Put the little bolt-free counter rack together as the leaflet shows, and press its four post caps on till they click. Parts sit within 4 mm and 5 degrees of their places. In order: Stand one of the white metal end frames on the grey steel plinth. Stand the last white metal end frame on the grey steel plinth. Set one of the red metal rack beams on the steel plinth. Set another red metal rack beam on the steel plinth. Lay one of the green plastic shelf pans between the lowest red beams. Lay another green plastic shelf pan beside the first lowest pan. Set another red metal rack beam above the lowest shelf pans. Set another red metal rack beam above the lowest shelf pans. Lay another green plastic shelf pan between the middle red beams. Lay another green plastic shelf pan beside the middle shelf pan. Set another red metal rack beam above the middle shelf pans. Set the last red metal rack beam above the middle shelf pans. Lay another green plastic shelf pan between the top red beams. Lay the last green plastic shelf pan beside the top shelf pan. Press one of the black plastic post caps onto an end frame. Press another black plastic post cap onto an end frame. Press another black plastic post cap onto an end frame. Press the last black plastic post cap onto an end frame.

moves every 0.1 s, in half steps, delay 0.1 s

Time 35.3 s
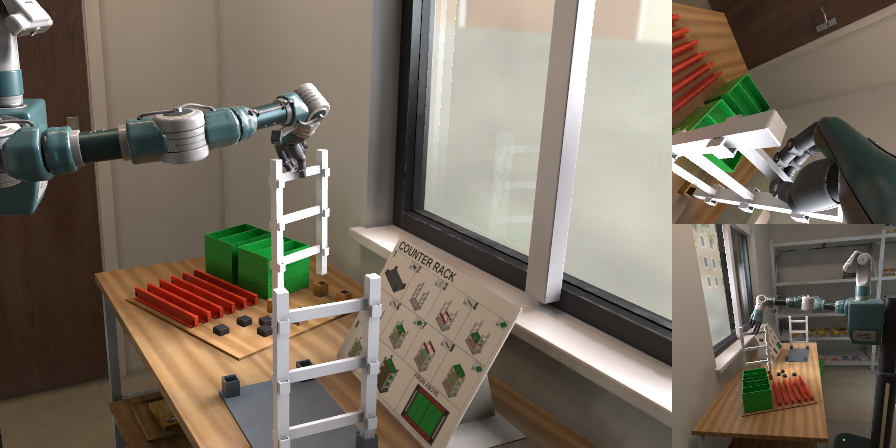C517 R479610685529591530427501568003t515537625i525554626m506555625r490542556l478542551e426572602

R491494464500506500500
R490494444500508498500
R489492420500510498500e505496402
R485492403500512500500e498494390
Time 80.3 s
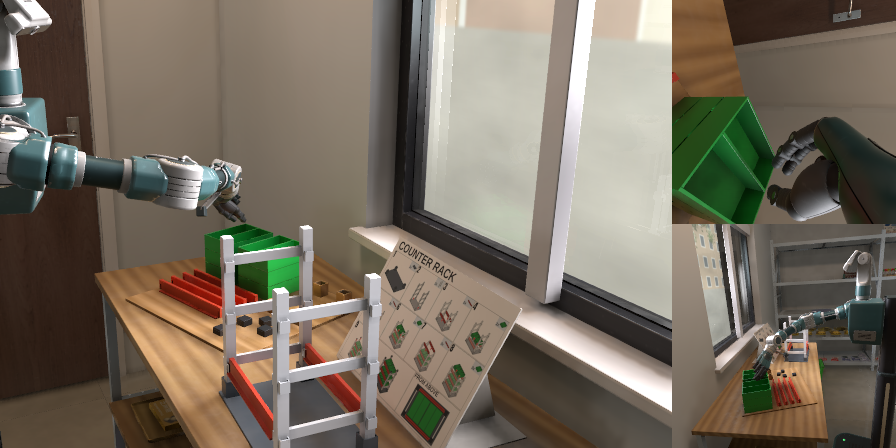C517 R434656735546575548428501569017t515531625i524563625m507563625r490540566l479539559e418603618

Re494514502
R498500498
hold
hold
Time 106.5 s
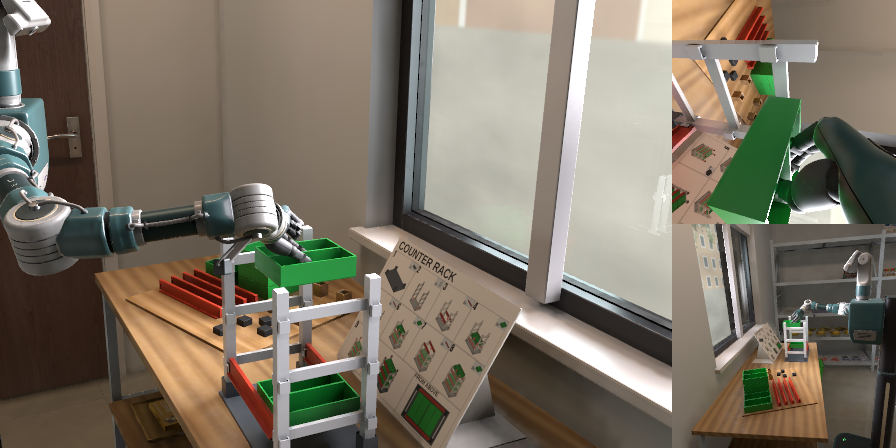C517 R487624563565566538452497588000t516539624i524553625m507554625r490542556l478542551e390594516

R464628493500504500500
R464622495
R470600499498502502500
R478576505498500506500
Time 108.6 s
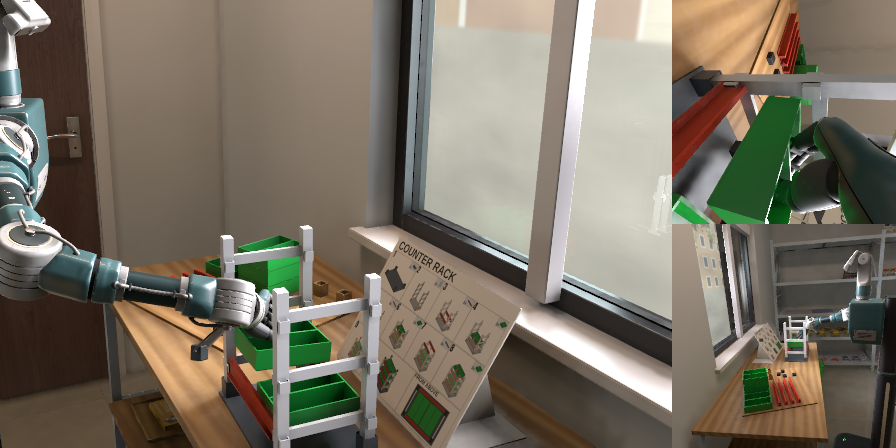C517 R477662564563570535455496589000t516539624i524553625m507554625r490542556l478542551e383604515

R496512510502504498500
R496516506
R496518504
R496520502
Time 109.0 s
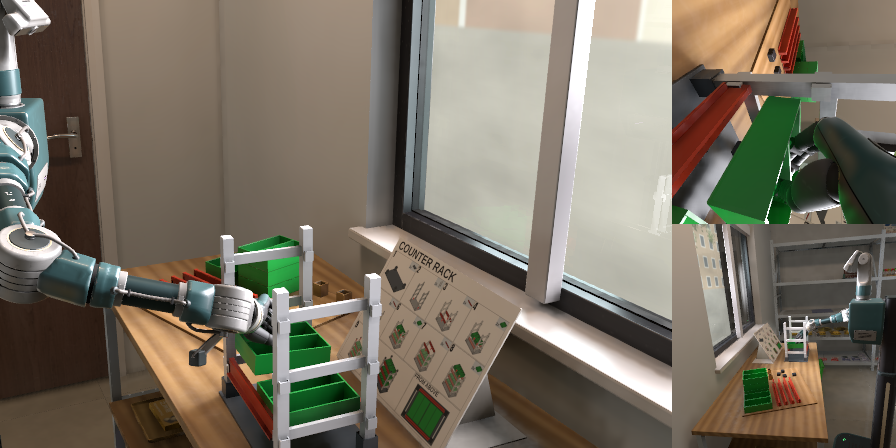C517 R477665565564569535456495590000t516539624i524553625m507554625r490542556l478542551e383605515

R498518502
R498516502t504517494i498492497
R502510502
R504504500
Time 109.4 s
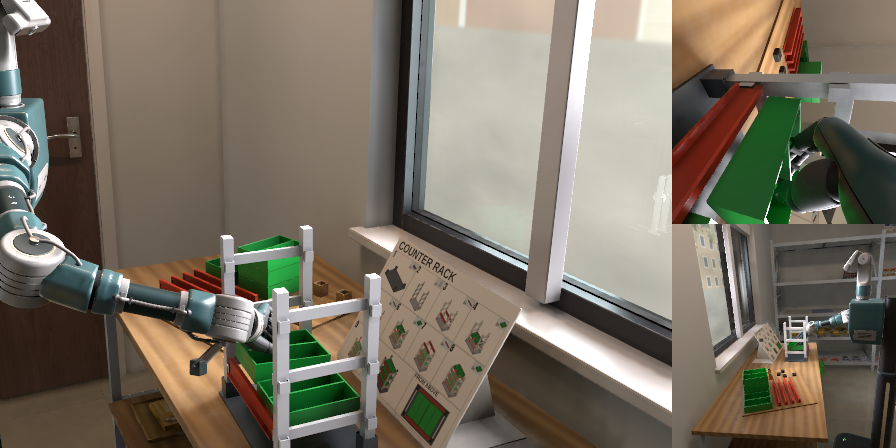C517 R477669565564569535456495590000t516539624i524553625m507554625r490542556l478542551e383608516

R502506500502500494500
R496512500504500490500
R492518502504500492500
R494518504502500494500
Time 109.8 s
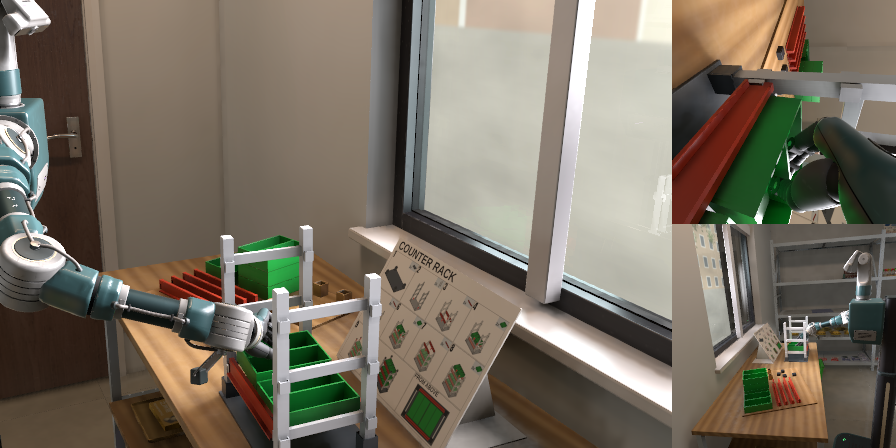C517 R477671564566566536456495590000t517540624i524554626m507554625r490542556l478542551e383610517

R494520504e496526510
R494520502
R494516502
hold
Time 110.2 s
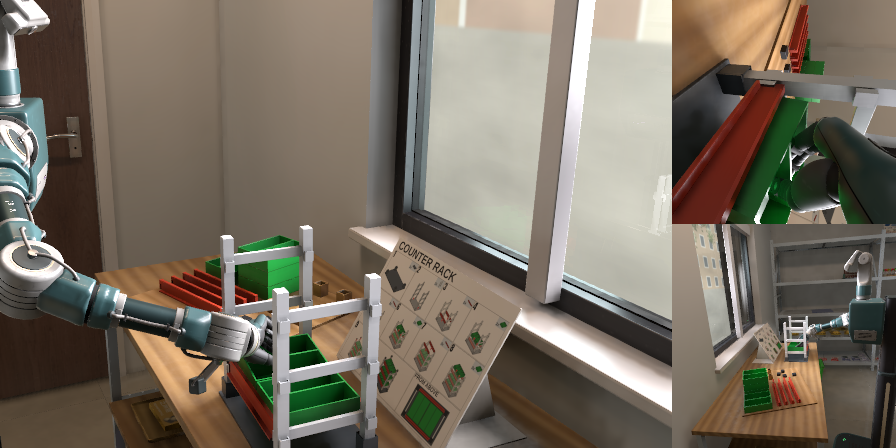C517 R477674565568563537456495590000t516539624i524553625m507553625r490542556l478542551e382613518

hold
R496498502e496508502
R496482502498500500500e492506498
R496468502e492494492
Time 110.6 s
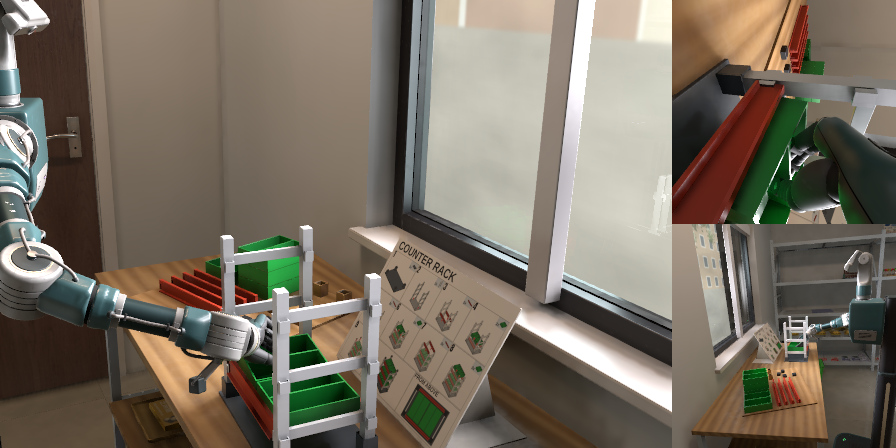C517 R477673565568564537456495590000t517539625i524554626m507553625r490542556l478542551e382614518

R496456500496500498500
R496456500490500498500
R498462502486500498500t502517494i497490497m499494497
R498468502486498500500
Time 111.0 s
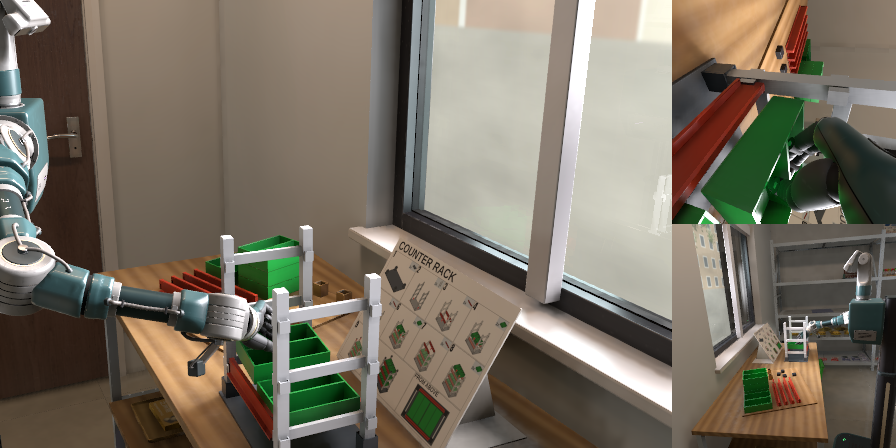C517 R477666564569565533456500590000t517539624i524554626m507553625r490542556l478542551e380611515

R498474500488498500500
R498482500
hold
hold
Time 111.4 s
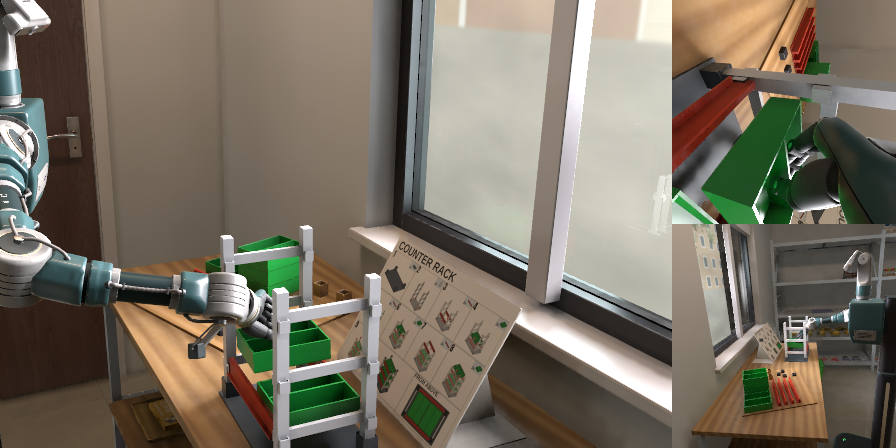C517 R477662564568567530455506589000t517539625i524554626m507553625r490542556l478542551e380607514

hold
R496498502500498506500
R496498504500496510500
R498498506498494512500
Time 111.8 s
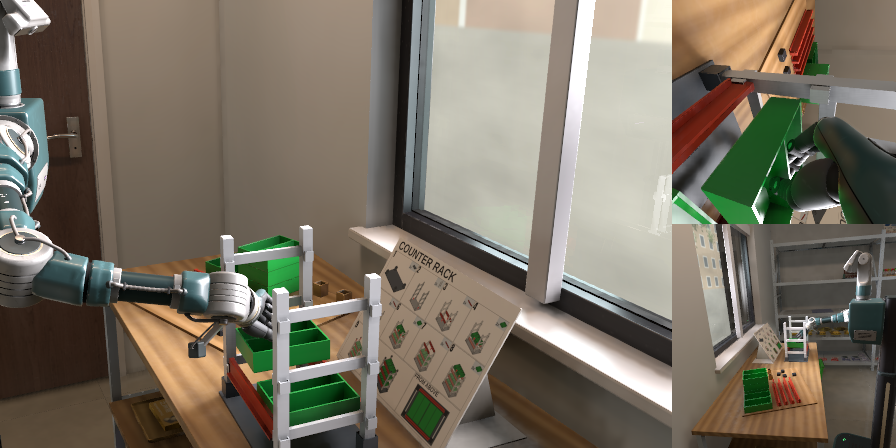C517 R477662564566568530454505589000t517539625i524554626m507553625r490542556l478542551e380607514

R498502506498494512500t501516494i498490496
R498506502500496508500
R496514502
R496520502
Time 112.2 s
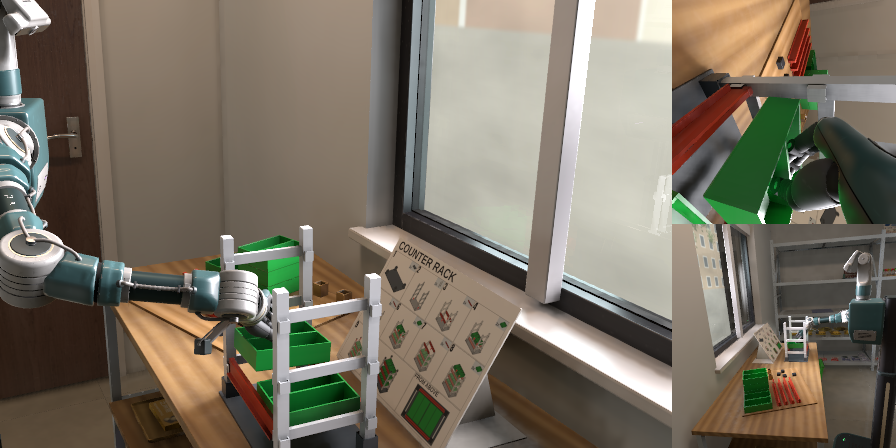C517 R476664565560573532451502587000t516539625i524553626m507553625r490542556l478542551e384608517

R498520502
R498518502
R498516502
R502510500
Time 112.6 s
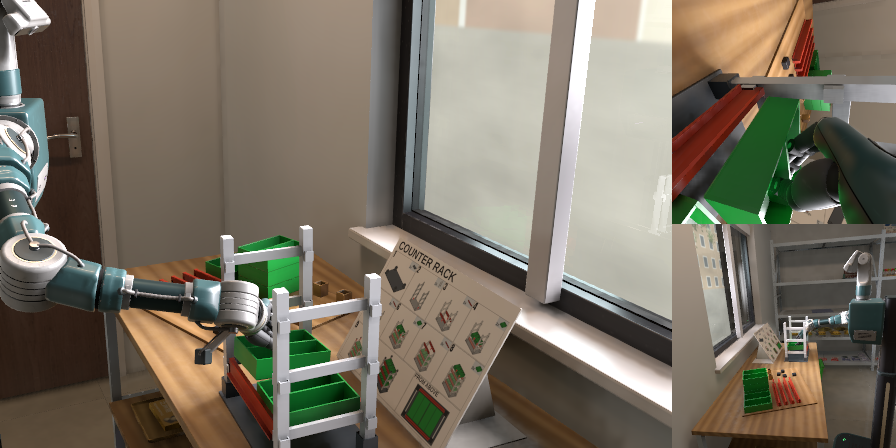C517 R476668565560573532451502587000t516539625i525553626m507553625r490542556l478542551e384610517

R506504498
R502506498502500494500
R496512500504500490500
R492518500502500492500
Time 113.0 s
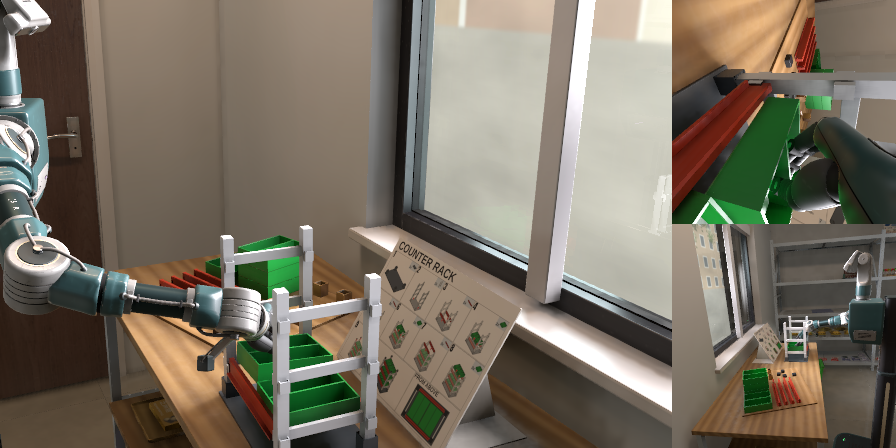C517 R478670564562571533451502587000t516539625i525553626m507553625r490542556l478542551e385612519

R492518502502500494500
R494520504
R494520506e502506504
R496510504500500498500
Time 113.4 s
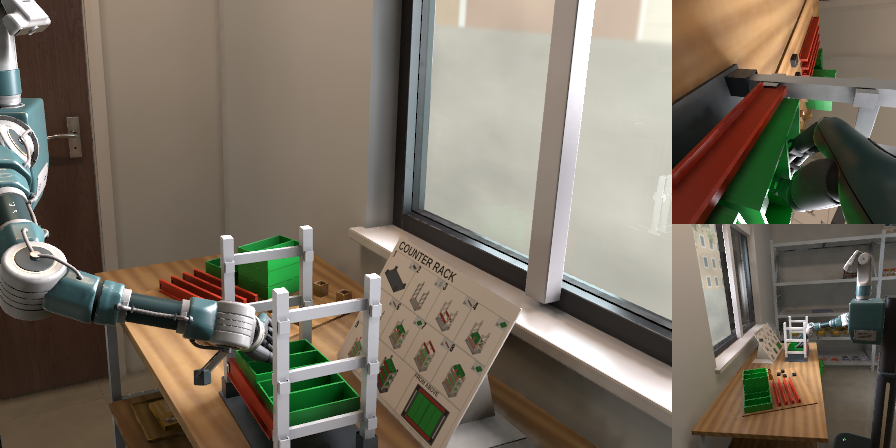C517 R477674565565568534451503587000t516539625i525553626m507553625r490542556l478542551e383614519

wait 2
R498502502t501513495i497492497m499496498
Rt500504499i499497499m500499499
Rt500499500i500501500m500501500
R498498502t500499500i501501500m500501500
R498478502t500498500i500502500m500502500
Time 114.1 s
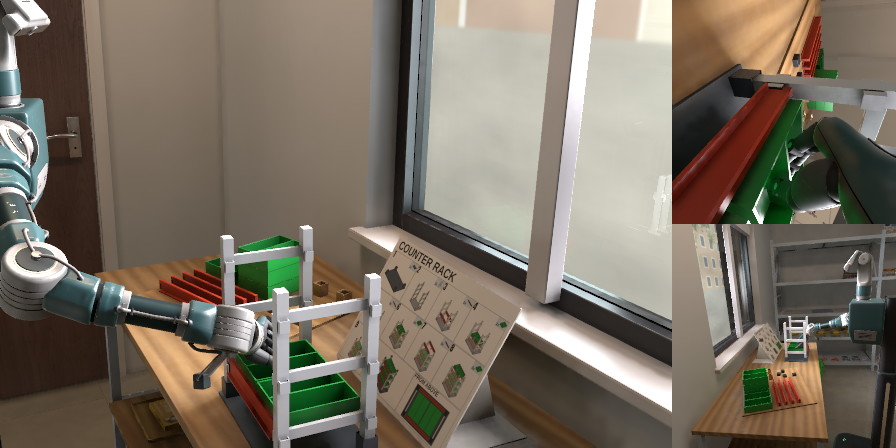C517 R477675565565568534451503587001t516538625i524554626m507554625r490542556l478542551e383614519

R498454500t501501500i500500499m501500500
R498426500t500498500i500503500m500503500
R498408502500502500500t500493499i500509499m500508500r500500503l500498502
R498390502502504504500r500499504l501497503
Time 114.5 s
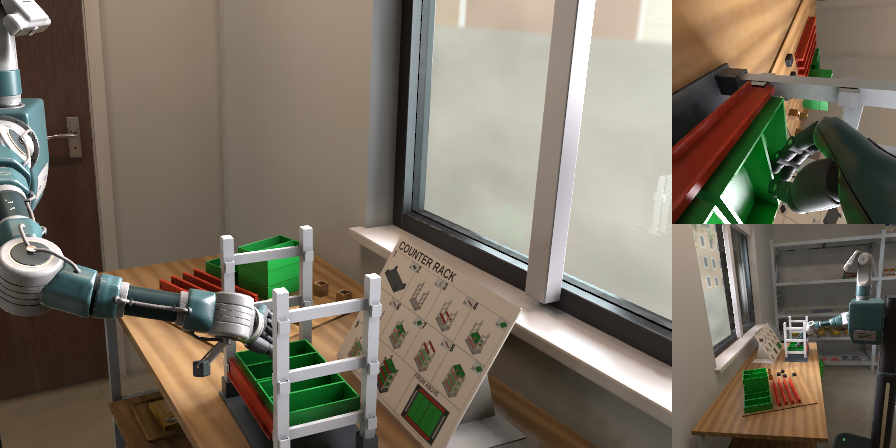C517 R477667565565568534451503587004t516537625i524556626m507555625r490542556l478542551e382610516

R498378502504506506500t499495500i499505500r500497504l501498505e495448480
R498370502504508506500r500498505e497446482
R498366504504510506500t499500500m499501500r500499505l500500502
R498364504504510508500r500501503l500500502
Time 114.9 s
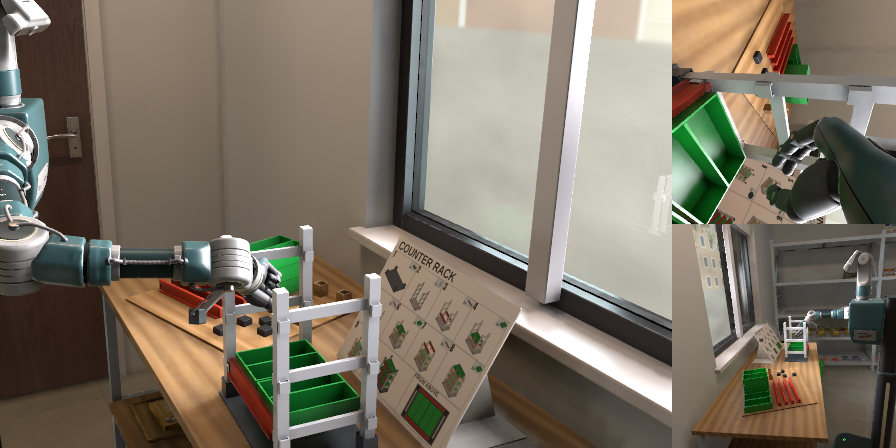C517 R477643564564570532455500589019t515530625i524564626m507563625r490540561l479539556e380600512

R498366506506510508500r500500502
R491372518506514510500r500500502l500500502
R481384533506518512500
R466418559507520516500l500500502
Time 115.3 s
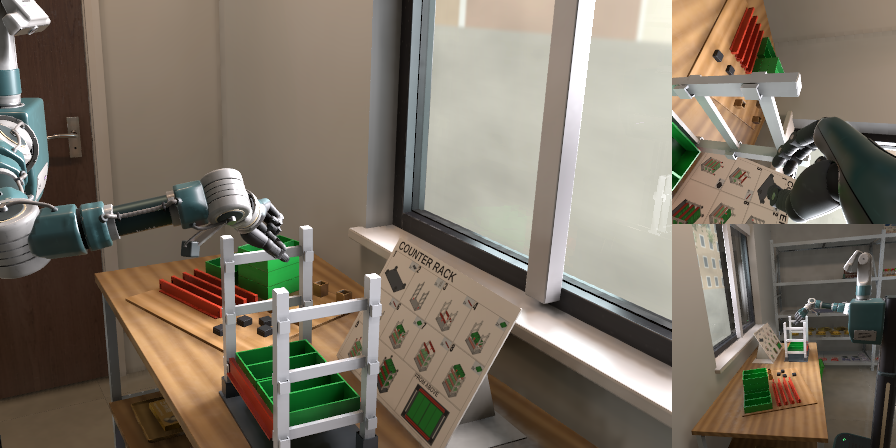C517 R477616566562573529463495593018t515530624i523563626m506563625r490540565l479539558e381593511

R455460580509522518500
R449508596509524518500e482484489
R444540602509526518500
R442560604511524518500
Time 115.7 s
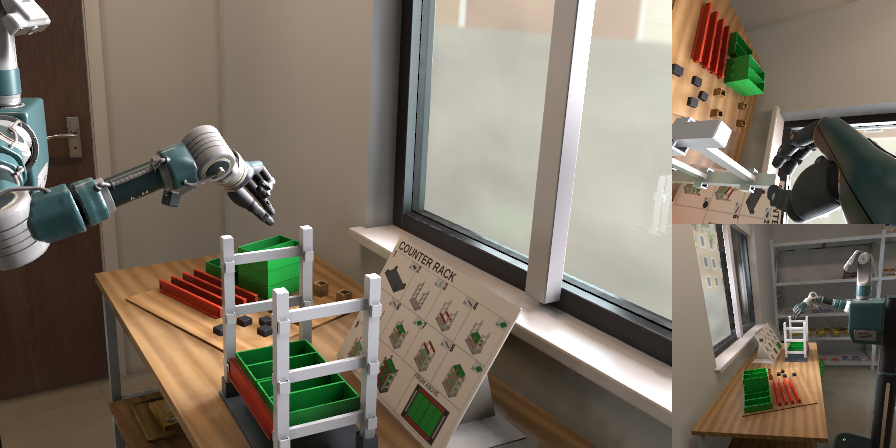C517 R468606580557579523480487597018t515530624i523563626m506563625r490540566l478539560e379589509

R442568604511522516500
R442572602509522516500
R442570602509522516500
R442568602509520516500
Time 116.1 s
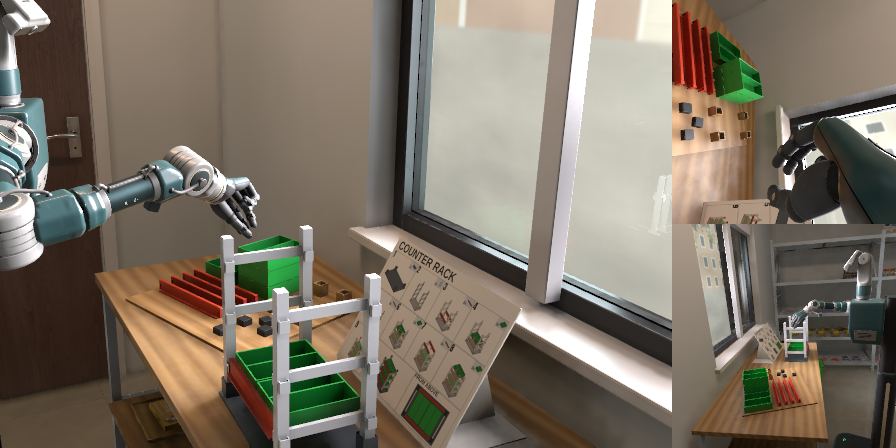C517 R456620601551584519499479598018t515530624i523563626m506563625r490540566l478539560e379591509

R442568602509520516500
R444570600507522516500
R444570600507522516500
R444568600509522516500
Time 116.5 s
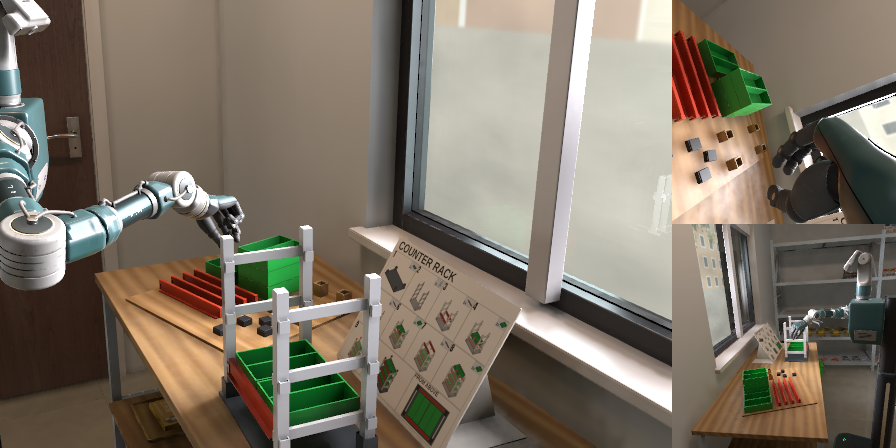C517 R444635622543589517516474595018t515530624i523563626m506563625r490540566l478539560e387602516

R444568600509522516500
R445568598507524516500
R447568598507524516500
R447568598508522514500
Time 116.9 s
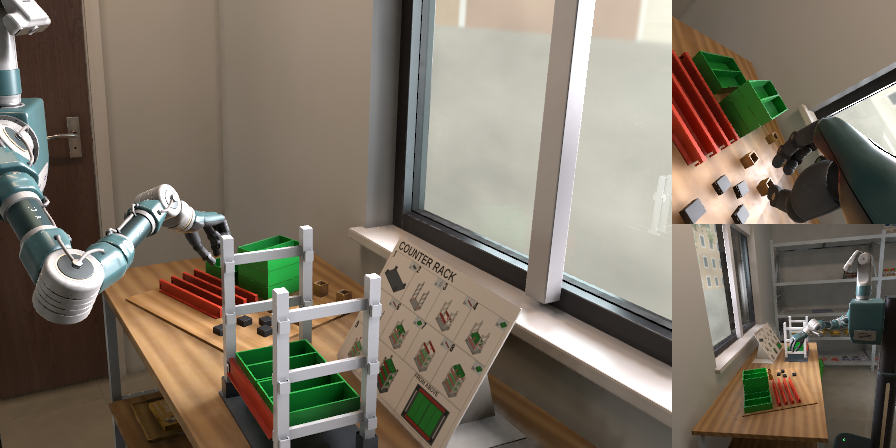C517 R431651645533593516537472589018t515530624i523563626m506563625r490540566l478539560e392630538

R445570598508522514500
R445570598507522516500
R445568598507522516500
R447566594508520514500
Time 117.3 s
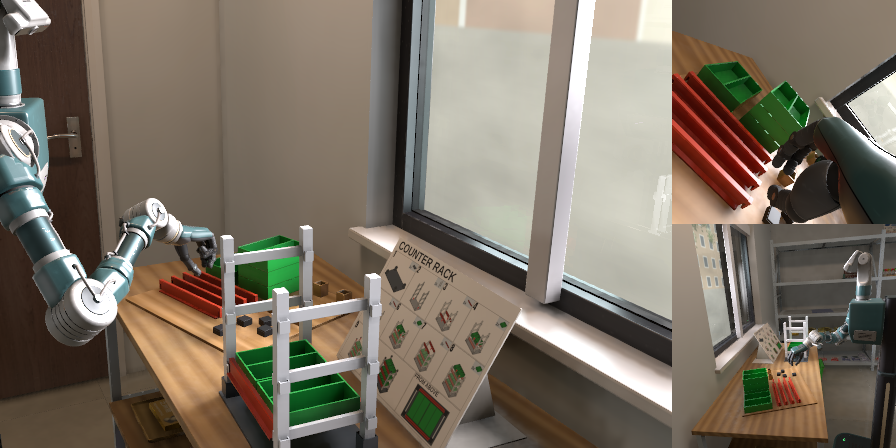C517 R421663662525595517552472581018t515530624i523563626m506563625r490540566l478539560e388645555

R453560584508518512500
R464544563506514510500e466530561
R477528541504508506500
R487514520502504502500
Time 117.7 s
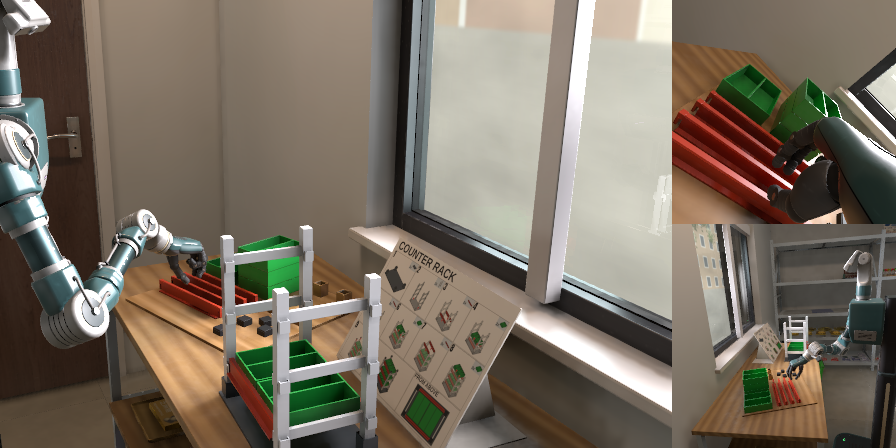C517 R411675680518597519564474572018t515530624i523563626m506563625r490540566l478539560e378656573

hold
hold
hold
hold
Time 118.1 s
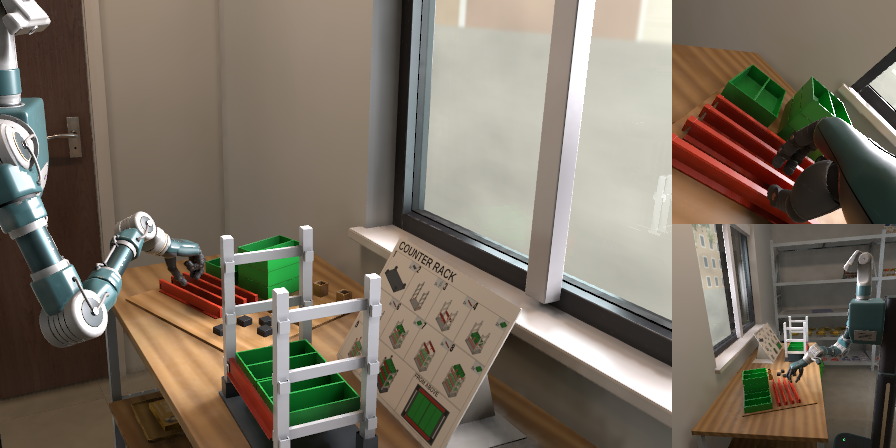C517 R410677682517597519566474571018t515530624i523563626m506563625r490540566l478539560e376657575

hold
R500502500
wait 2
R498500502
hold
R498502502
R498514502
R496526502
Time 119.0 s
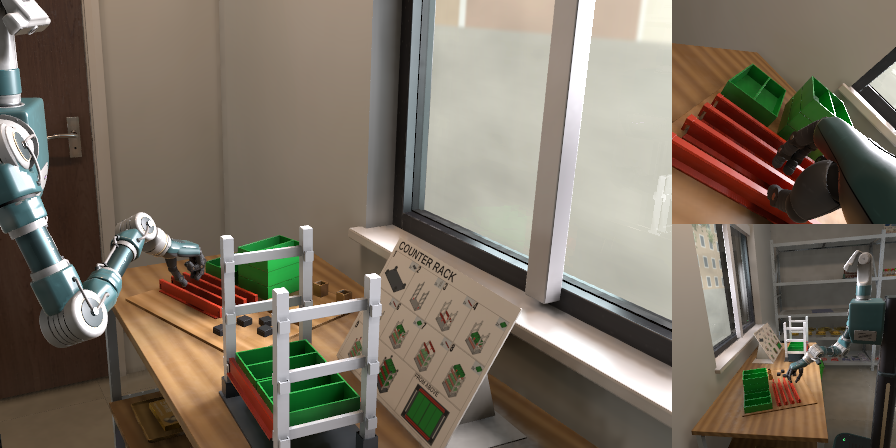C517 R410678682517597519566474571018t515530624i523563626m506563625r490540566l478539560e376657575

R496536502
R498540502
R498538502
R498532502
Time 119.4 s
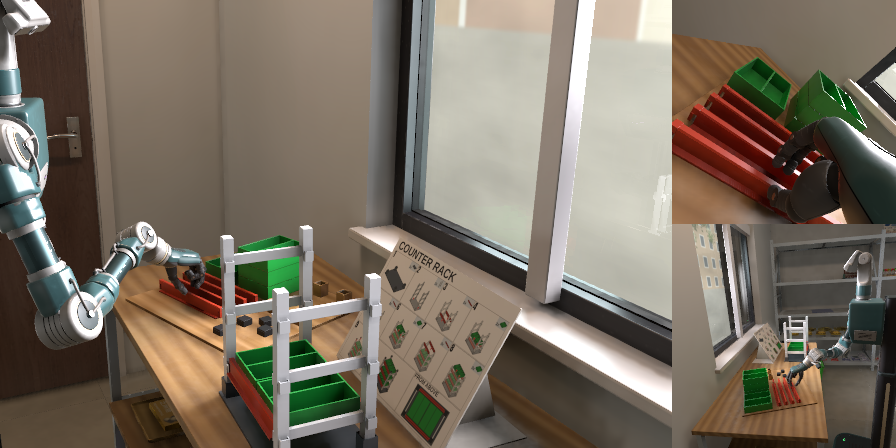C517 R410684682517597519566474571018t515530624i523563626m506563625r490540566l478539560e374658574

R498518500
hold
hold
Rt500502500i500496499m500498500
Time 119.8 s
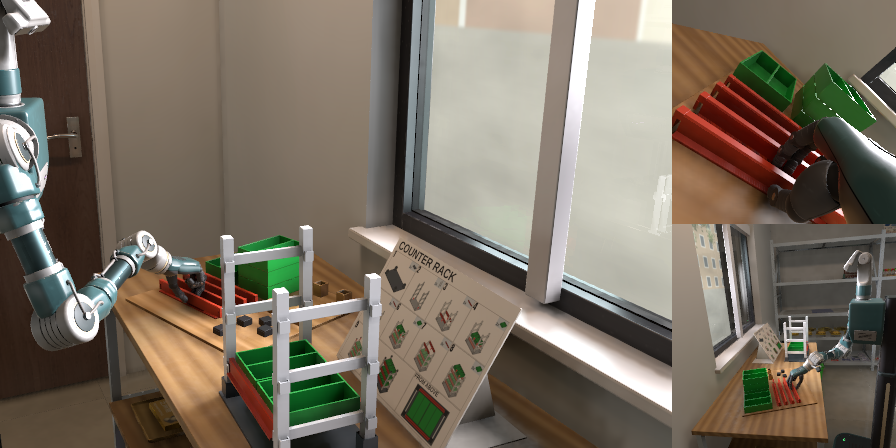C517 R410689682517597519566474571018t515530624i523563626m506563625r490540566l478539560e373659573

Rt500504500i500494499m500496500
Rt500504500i500494500
Rt500504500m500496500
R498500502t500504500m500496500
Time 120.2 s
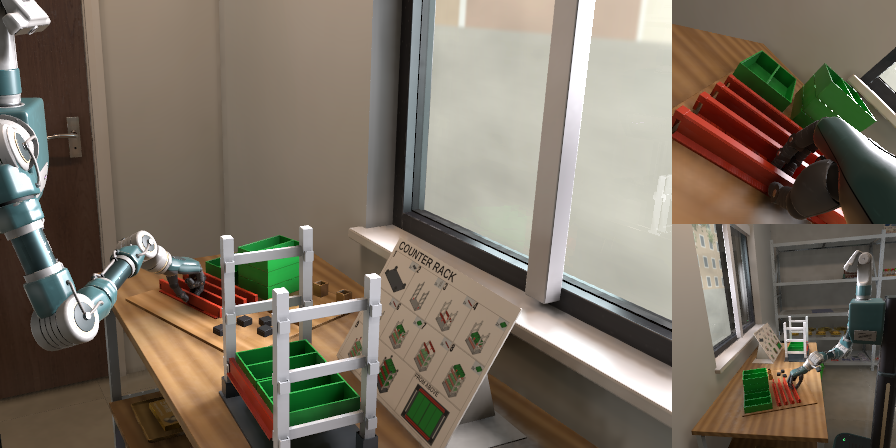C517 R410689682517597519566474571010t515534624i524558626m506560625r490540566l478539560e373659573

Rt500499500i500501499m500496500
Rt500501500i500498500m501500500
Rt501507498i499495499m500498499r500500499l501500499
Rt501514496i499492498m500496498r500500497l501500497
Rt502516494i498491496m499493496
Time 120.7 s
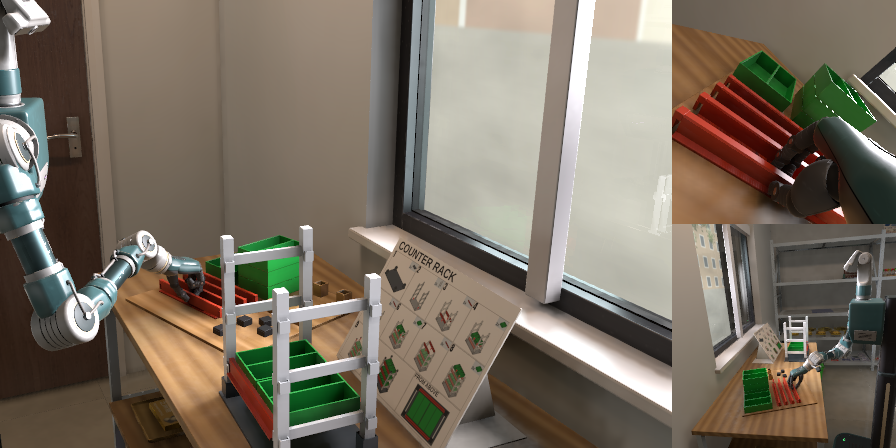C517 R410689682517597519566474571007t515535624i524557626m506558625r490540566l479539559e373659574

R498496502r500500497l501500497
R498474502t502515495i498491497m499493497r500500497l501501497
R498450502r500500497
R498438502t502516495m500494498r500500497l500500498
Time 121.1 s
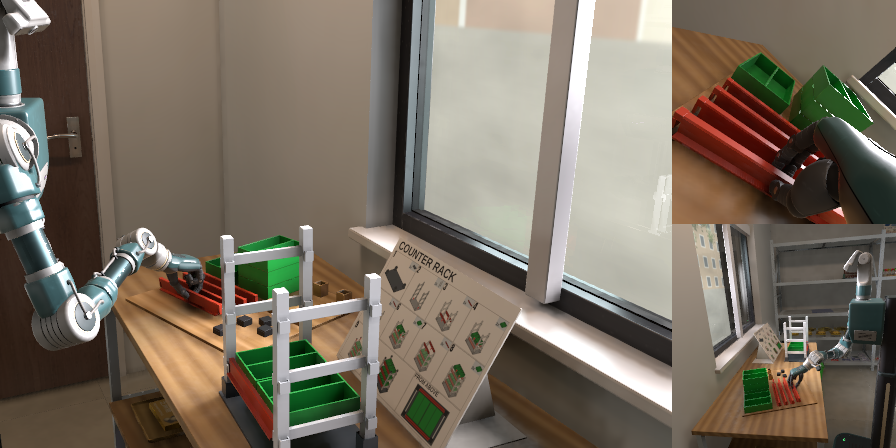C517 R410685682517597519566474571006t515536624i523556625m506557624r490540561l479540555e373658574

R498444500i499492497r500500497l500500498e524492507
R498464500
R500486502
R498498502r499501498l500501499
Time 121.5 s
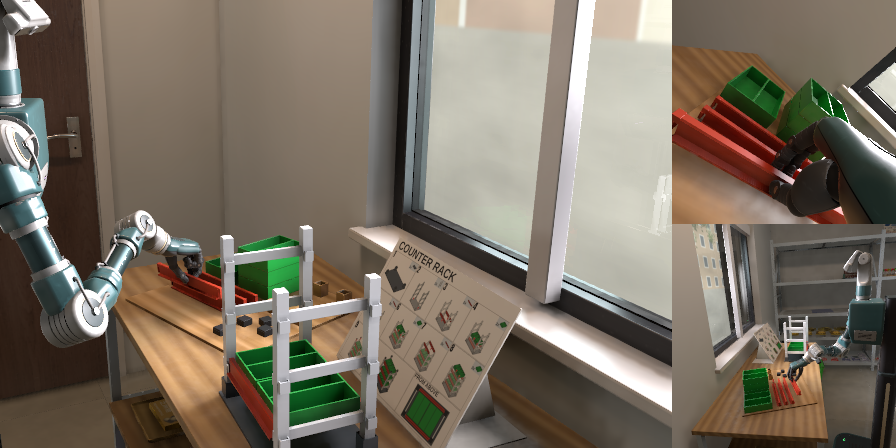C517 R410676682517597519566474571006t515536624i524556625m506557625r491540558l479540553e377657575

hold
R498496498
R506484486r500501499l500501499
R517464473500502500500
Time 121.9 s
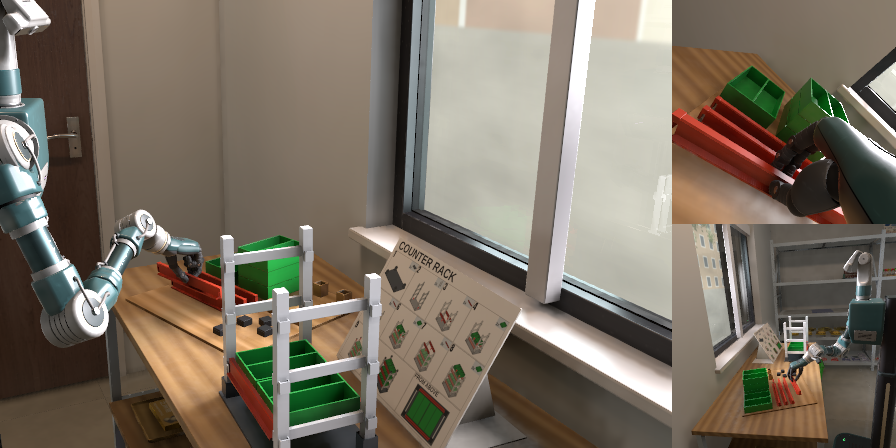C517 R410676682517597519566474571006t515536624i524556625m506557625r490541557l479541552e377657575

R532438449498506502500
R540418431498508502500r500502499
R547408420498508502500
R549404416498508502500e548456448
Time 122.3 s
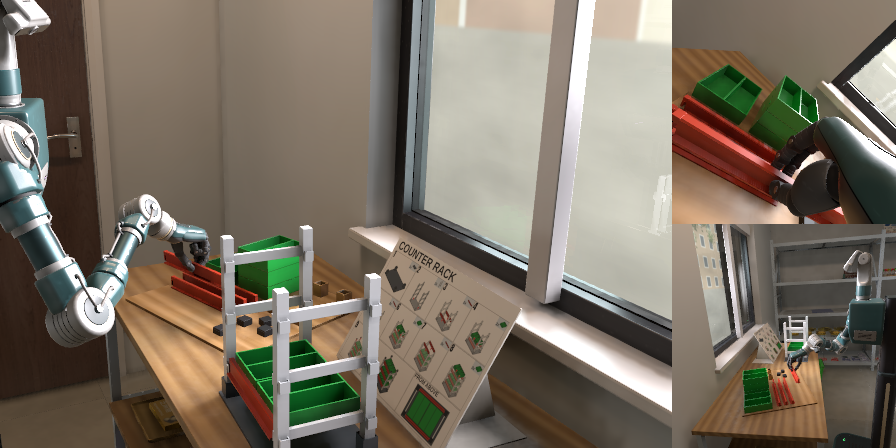C517 R417662670517597518569475568006t515536624i524556625m506557625r490542556l478542551e382654569

R549402416498508502500e550450448
R549400416498508502500e548448450
R549400418498508502500e546446452
R549400418498508502500
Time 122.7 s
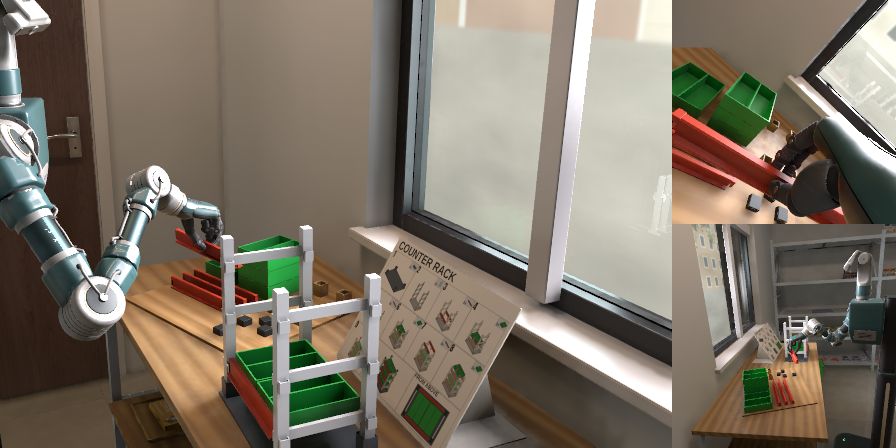C517 R428642652517597516573477564006t515536624i524556625m506557625r490543556l478542551e391644559

R549400416498508502500
R549402416498508502500
R551406412498508502500
R553412408498508502500
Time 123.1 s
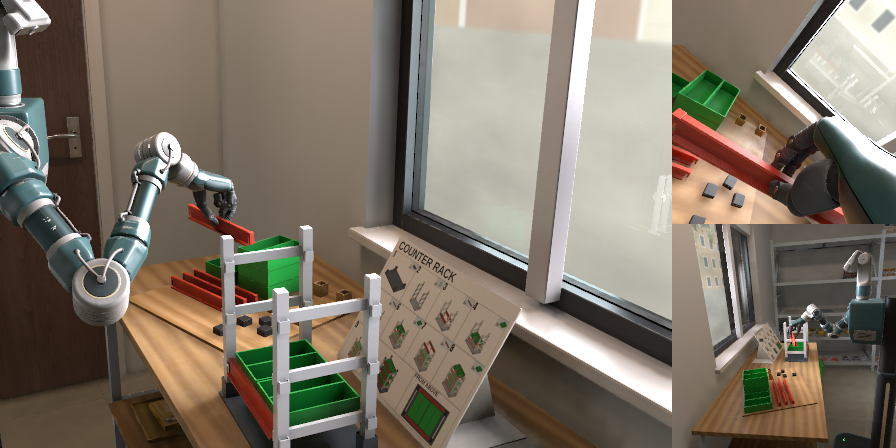C517 R439622634516598514577479560006t515536624i524556625m506557625r490543556l478542551e399632549

R555422402500508500500
R558434398498510502500
R562450392498510502500
R566460388498510502500
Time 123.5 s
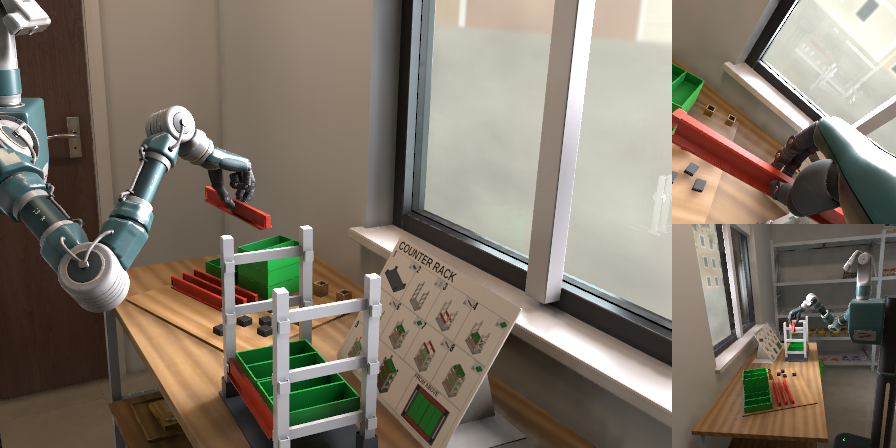C517 R454606610515598512581481555006t515536624i524556625m506557625r490543556l478542551e400618536

R566476384498510502500
R566486384498510500500
R568494382498512500500
R568496382498512502500
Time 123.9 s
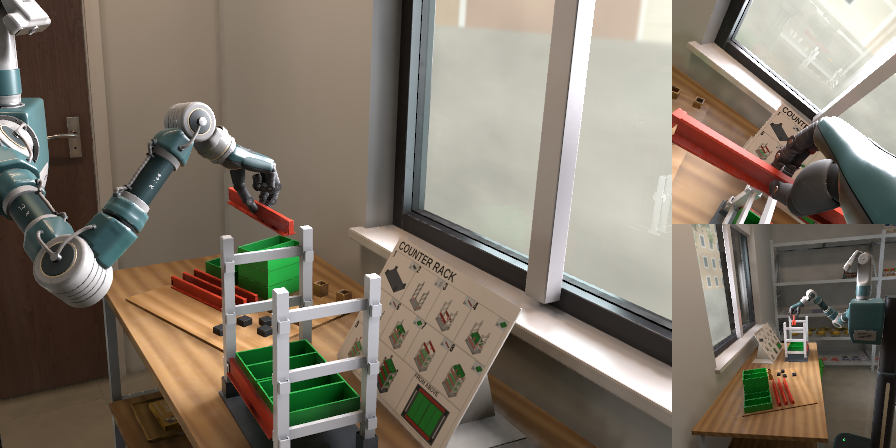C517 R467603588515598510585482550006t515536624i524556625m506557625r490543556l478542551e396614528

R568498382498510502500
R566500384498510500500
R562508394498510500500
R553522412498510500500
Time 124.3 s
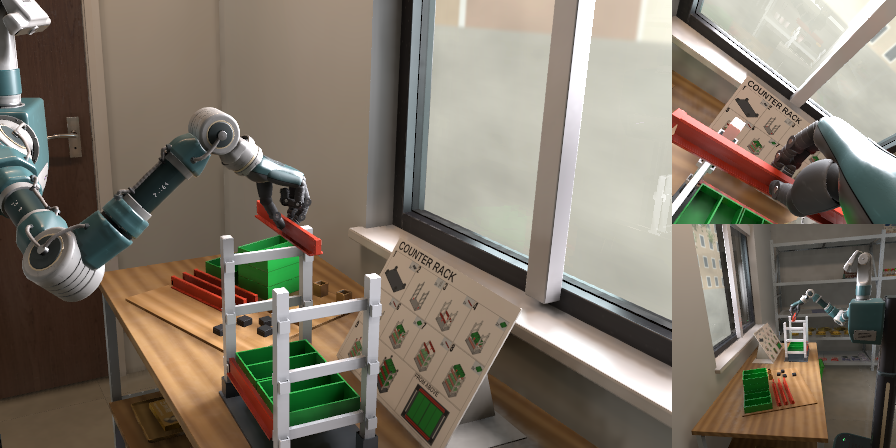C517 R482604563514599508589484543006t515536624i524556625m506557625r490543556l478542551e394609524

R538558445498506500500
R525594477498504500500
R516620499
R512624506
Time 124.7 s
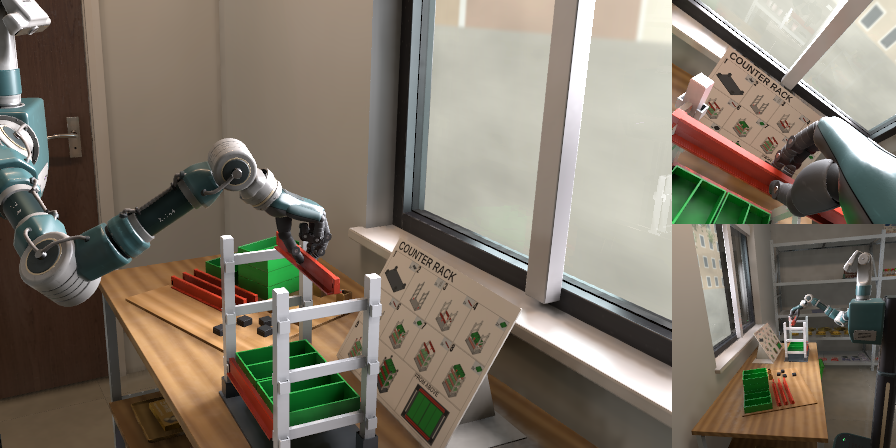C517 R490618553513599507590485540006t515536624i524556625m506557625r490543556l478542551e393611524

R516606513498502500500
R519582515
R523558515500502498500
R522544513
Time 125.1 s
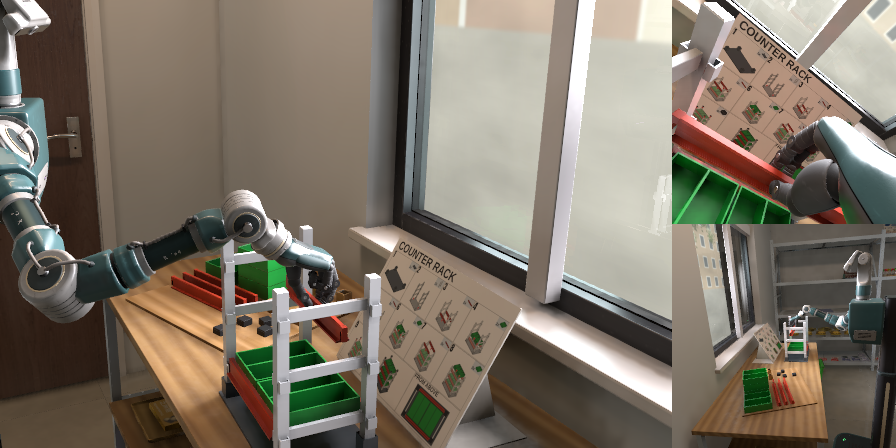C517 R494639555513599506591485539006t515536624i524556625m506557625r490543556l478542551e390620527

R512522508
R502504504
hold
hold
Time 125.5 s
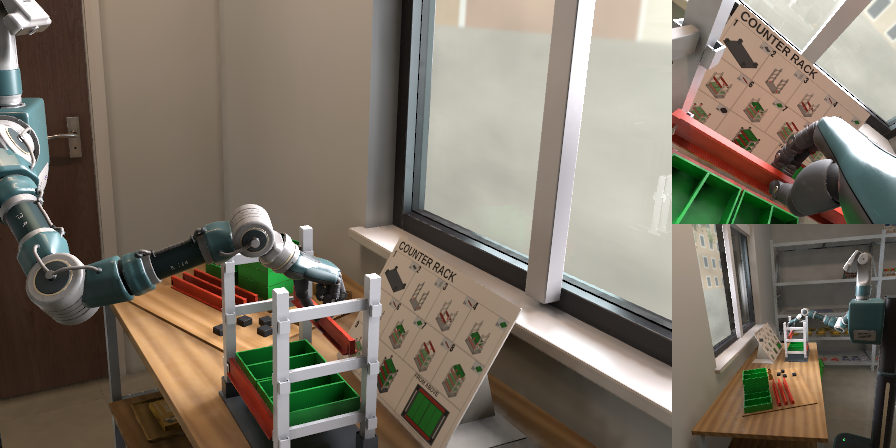C517 R497644556514599507591485539006t515536624i524556625m506557625r490543556l478542551e391622530

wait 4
R496496502
hold
R498496502t503517494
hold
hold
R504500504498504500500
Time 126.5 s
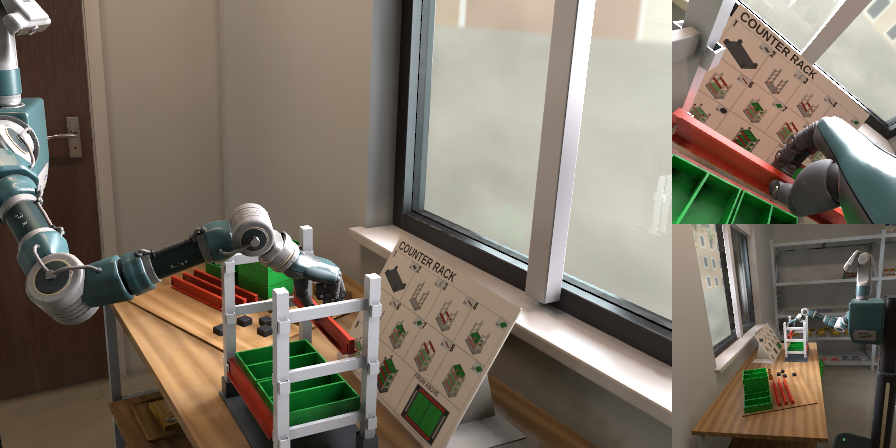C517 R497643556514599507591485539006t515536624i524556625m506557625r490543556l478542551e391622530

R512500508498508502500
R516502511498510502500
R514502510498510500500
R506500512
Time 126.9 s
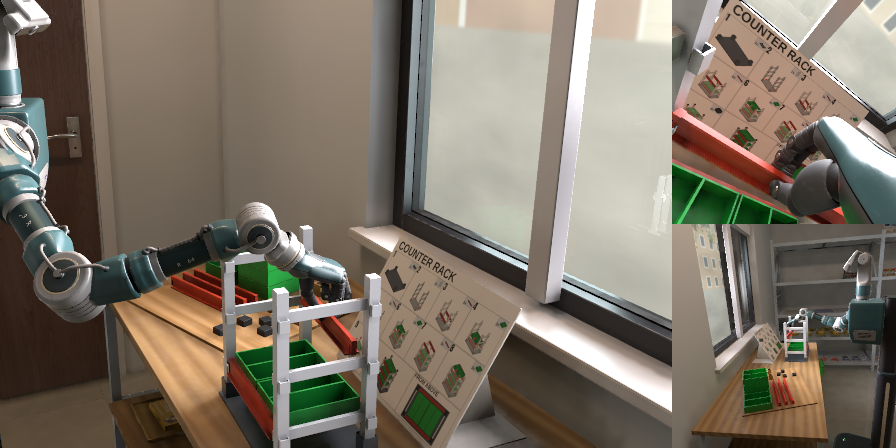C517 R500644557513599505593486534006t515536624i524556625m506557625r490543556l478542551e393622532

R497498516
R500498514500496500500
R504498510500492500500
R508496506500490500500
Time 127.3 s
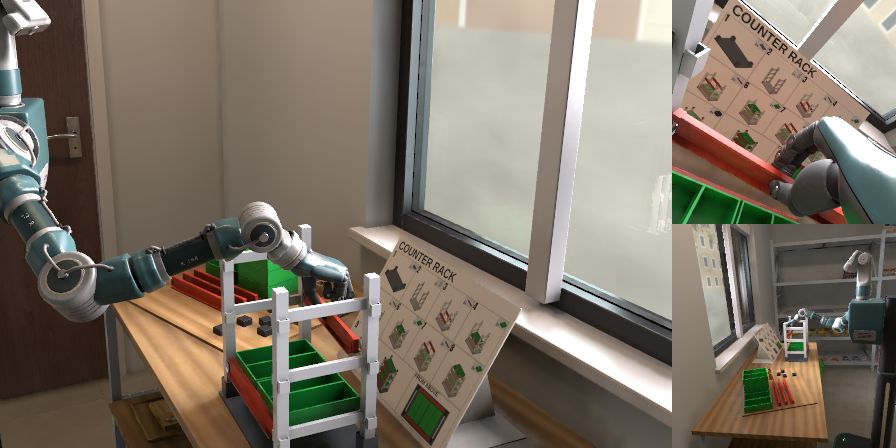C517 R501644560513599504593486534006t515536624i524556625m506557625r490543556l478542551e394623533

R508496504500490500500
R506498502
R502500498500496500500
R500498498
